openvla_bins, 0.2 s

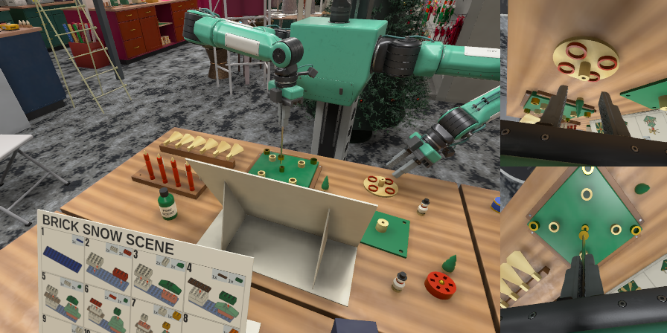R 106 -143 885, 2 82 58, 56 47 -68, 5. L 461 8 891, -62 63 47, -3 58 -81, 42. Base. Camera 606, -3 -82 -57

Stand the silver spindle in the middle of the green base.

129 128 128 128 127 127 1 128 128 128 128 128 128 98 128 128 128
